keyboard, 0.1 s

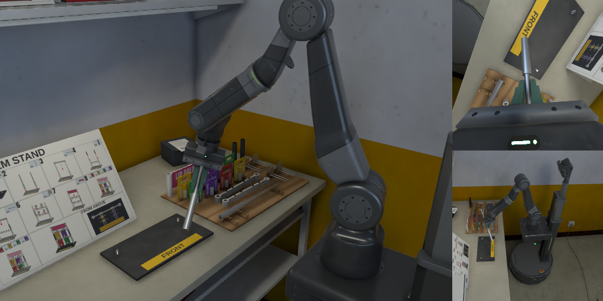R -77 566 1094, -22 98 1, -97 -22 8, 11. Base. Camera 708, 0 38 92, 100 -1 0

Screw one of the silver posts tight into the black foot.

> a17 r2 s10 i3 q2 x11
